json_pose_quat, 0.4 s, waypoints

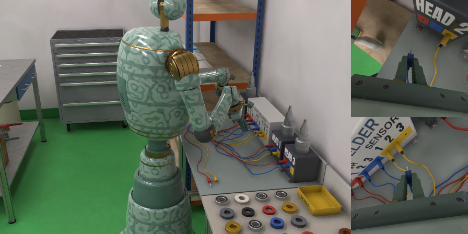R 435 -81 96, 42 -4 -91, -54 -82 -22, 12. L 511 291 95, 31 31 -90, 16 -95 -28, 12. Base. Camera -472 -1634 908, 30 87 -39, 94 -33 0
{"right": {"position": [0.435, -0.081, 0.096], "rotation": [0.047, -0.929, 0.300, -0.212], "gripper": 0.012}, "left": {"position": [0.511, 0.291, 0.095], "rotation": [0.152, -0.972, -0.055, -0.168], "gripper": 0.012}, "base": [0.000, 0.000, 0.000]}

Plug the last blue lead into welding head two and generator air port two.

{"right": {"position": [0.490, -0.016, 0.091], "rotation": [0.110, -0.958, 0.166, -0.205], "gripper": 0.000}, "left": {"position": [0.553, 0.283, 0.089], "rotation": [0.154, -0.965, 0.089, -0.190], "gripper": 0.000}, "base": [0.001, 0.000, -0.001]}
